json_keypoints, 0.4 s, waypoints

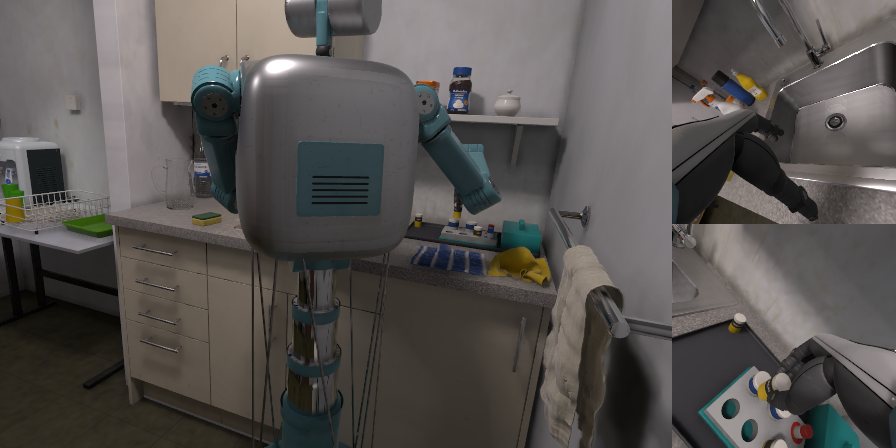R 356 -606 423, 0 0 -100, 88 -47 1, 21, tips 15 28 124, 21 65 125, 4 64 126. L 408 -39 436, 0 0 -100, -100 0 0, 96, tips 15 12 123, 21 -106 124, 4 -106 125. Base. Camera -947 229 706, 93 -27 -25, -26 -96 5
{"right": {"points": [355.2, -605.4, 542.5, 337.5, -596.3, 422.4, 374.0, -615.8, 422.6], "thumb": [15.1, 28.3, 124.3], "index": [21.0, 65.2, 125.0], "middle": [4.4, 64.3, 125.6]}, "left": {"points": [407.9, -38.9, 556.3, 349.8, -38.9, 436.4, 465.8, -39.0, 436.3], "thumb": [15.1, 11.9, 123.1], "index": [21.2, -105.6, 124.3], "middle": [4.1, -106.2, 125.3]}, "base": [0.0, 0.0, 0.000]}

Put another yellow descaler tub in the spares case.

{"right": {"points": [309.4, -610.4, 514.8, 296.6, -604.8, 394.9, 320.6, -616.1, 394.7], "thumb": [15.5, 37.2, 122.2], "index": [21.1, 60.3, 123.4], "middle": [4.1, 60.6, 123.8]}, "left": {"points": [408.0, -38.9, 556.3, 350.0, -38.9, 436.3, 466.0, -38.9, 436.3]}}
